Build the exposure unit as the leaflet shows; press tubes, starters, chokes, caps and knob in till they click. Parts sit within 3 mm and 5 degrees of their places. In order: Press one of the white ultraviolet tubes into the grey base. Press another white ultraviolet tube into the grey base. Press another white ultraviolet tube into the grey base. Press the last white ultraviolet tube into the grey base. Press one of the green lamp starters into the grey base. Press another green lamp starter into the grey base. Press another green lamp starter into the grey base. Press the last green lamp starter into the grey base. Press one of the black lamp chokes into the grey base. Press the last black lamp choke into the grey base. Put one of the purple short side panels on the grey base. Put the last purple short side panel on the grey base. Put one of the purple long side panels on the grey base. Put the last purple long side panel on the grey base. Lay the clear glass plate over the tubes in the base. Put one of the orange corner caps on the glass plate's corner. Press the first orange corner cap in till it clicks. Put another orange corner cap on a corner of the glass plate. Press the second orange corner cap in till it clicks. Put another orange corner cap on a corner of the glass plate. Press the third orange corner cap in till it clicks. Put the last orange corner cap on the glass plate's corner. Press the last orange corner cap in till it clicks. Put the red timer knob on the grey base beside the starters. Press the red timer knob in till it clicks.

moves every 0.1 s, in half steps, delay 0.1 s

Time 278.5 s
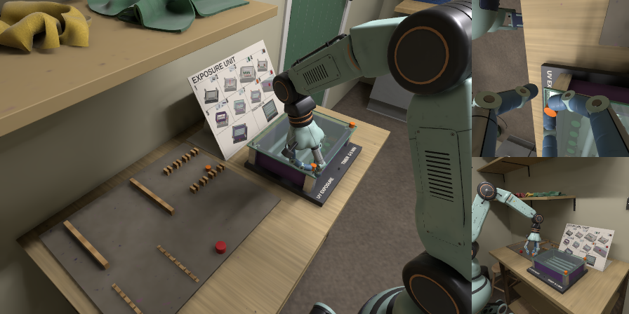C541 R557640401532594486462526589024t500474647i504503638m475513648e567534344

R503500500499494498500
R500500500
hold
hold
R499502498503500497500
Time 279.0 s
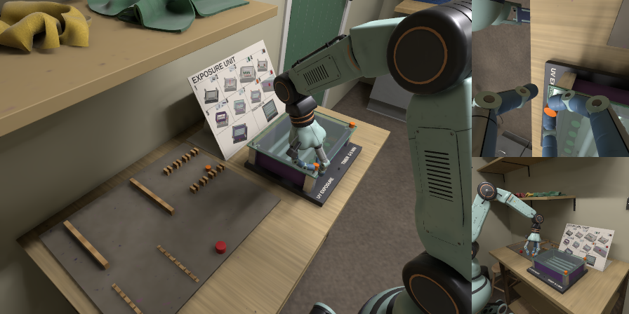C541 R558640401533593486458528586024t500474647i504503638m475513648e567534344

R497502497506500495500
R496500495509498495500
R496500495507498496500
R497500497506498495500
R497502497508500494500
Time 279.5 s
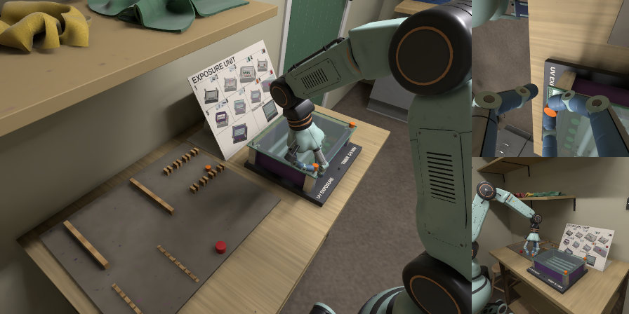C541 R557640400537593491458525587024t500474647i504503638m475513648e567533343

R499504498
R500504500
R500506500
R500506500
R500508500
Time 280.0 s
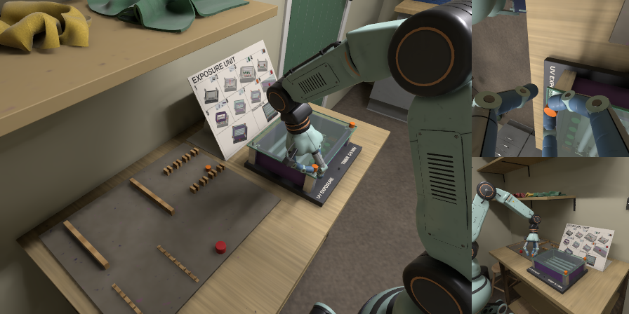C541 R557641400539592494459523588024t500474647i504503638m475513648e566533342

R500510500
R500508500
hold
hold
hold
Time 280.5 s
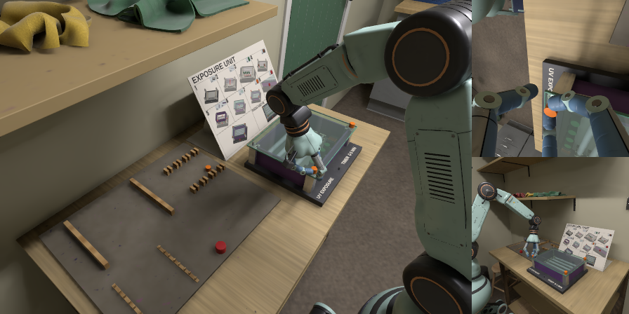C541 R557643400539592494459523588023t500474647i504503637m475513648e566534343

R500502500i498500499m502499499
Ri499500500m501500500
Rt500498500i502501500m498501500
R500498500501500502500i503502501m497502500
R504492505502500512500t500499500
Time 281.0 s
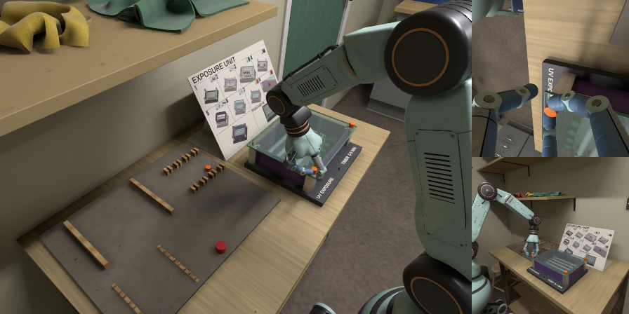C541 R557643400539592494459523588024t500473647i504503637m475513649e565534343

R508486506504500523500i509505504m499501499
R508484506505500527500i512506506m501500499
R508484506505500527500i513507507m502500499
R506486508503500526500i510505505m502500499
R506486508502500527500i507503503m502500499
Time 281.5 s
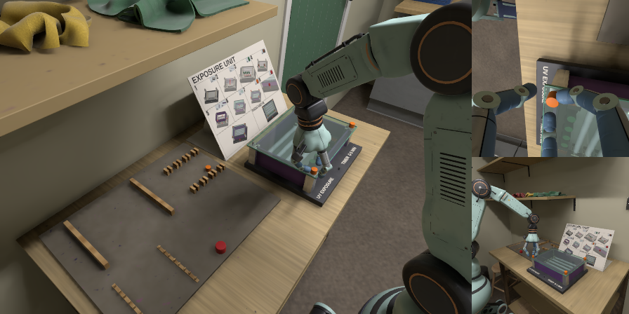C541 R558640401521598497455512589035t500472647i516510643m474514647e571530337

R507492505503500529500i504502501
R505496503505500525500i503501501
R503498503504500515500
hold
hold
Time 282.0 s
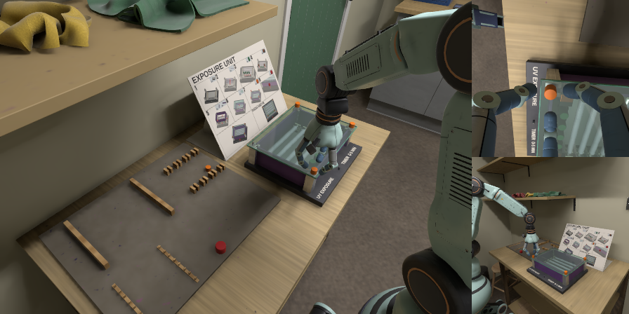C541 R559638403500600501454499589040t500472647i523513647m475514647e575528333

hold
Rt500505500i495498500m504497500
hold
Rt500505500i495497500m504497500
Rt500505500i495497500m504498500
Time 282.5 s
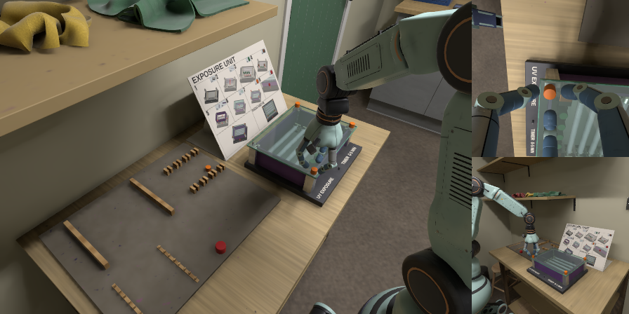C541 R559638403500600501454499589032t500477647i520512647m478512647e575528333

Rt500505500i495497500m505498500
Rt500505500i495497500m505498500
Rt500505500i495497500m505497500
Rt500505500i495497500m504497500
Rt500505500i495497500m504497500
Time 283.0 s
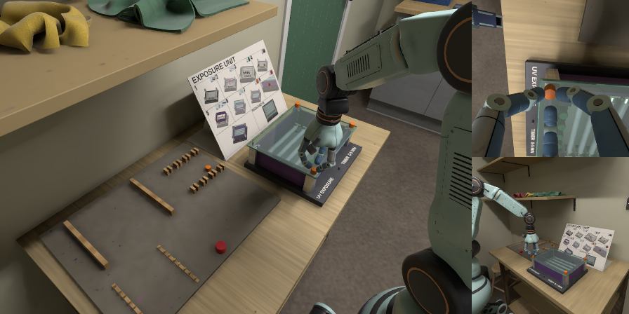C541 R559638403500600501454499589016t500484647i513508647m485509647e575528333

Rt500505500i495497500m505497500
Rt500505500i495497500m505497500
Rt500505500i495497500m505497500
Rt500505500i495497500m505497500
Rt500505500i497498499m505497500
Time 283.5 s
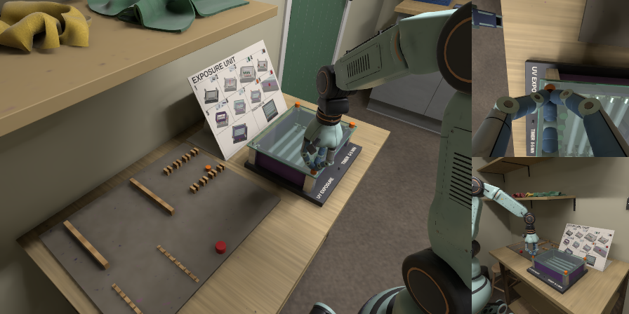C541 R559638403500600501454499589002t500492647i507504648m491505647e575528333

Rt500503498i495497497m504498498
Rt500506497i493495495m507496496
Ri493495496
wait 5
Ri493496496
hold
Rt500505498
R502502499
R502504499i494496496
R499506498t500504497
R499506498i494497496
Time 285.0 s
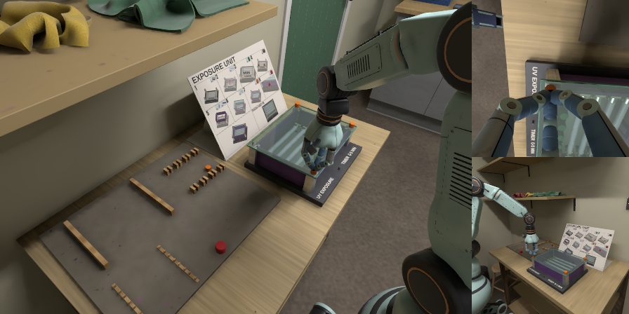C541 R559639403500600501454499589000t500493647i506504648m493504647e575528333

R500510500
R500516500
R502522499
R502528499t500507497i490495496m508496496
R502534499t500508496i491496496m509496496
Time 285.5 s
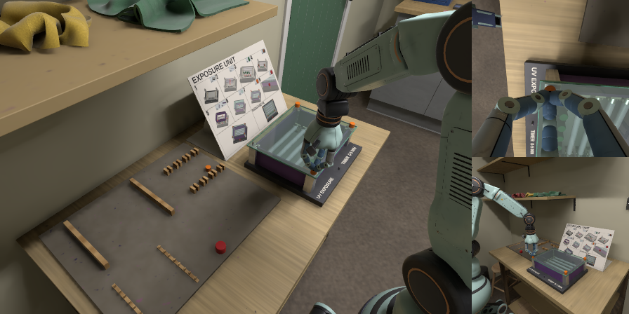C541 R559640403499600501454499589000t500492647i505503646m494502646e575528333

R502538499t500510496i489494495m510496495
Rt500511495i487494494m511495494
Rt500512495i486493494m512495494
Rt500513494i485492492m513494493
Rt500514493i484491491m514493492
R500536500
R500518500t500506496i492495495m507497495
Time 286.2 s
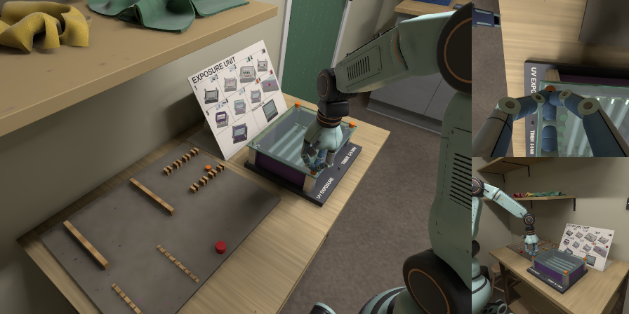C541 R559640403499600502454498589000t500492647i505503646m494502646e575528333

R500500500t500492499i506504500m494505500
R500490500499496498500t500483500i516510501m485510501
R496484501500492500500t500483500i517510501m485510501
R483488504501484502500
R468494511501476502500t500496500
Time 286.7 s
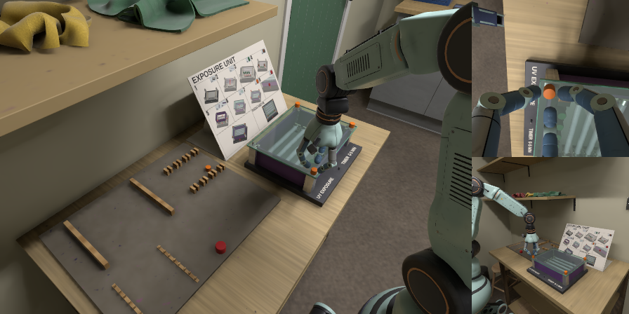C541 R559638403500600501451499587025t500478647i516510646m483510646e575528332

R447498518500468500500
R430500522500464500500
R418498526501464502500
R412498529501464502500
R405500529501464502500
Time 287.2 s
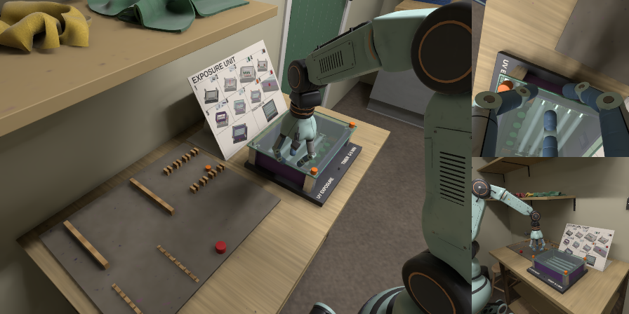C541 R541637409499600501426499567036t500474647i523513647m477513646e571530338

R401504530501462502500
R399506532503462503500
R402508532503464503500
R405512532504464502500
R406516531504464502500
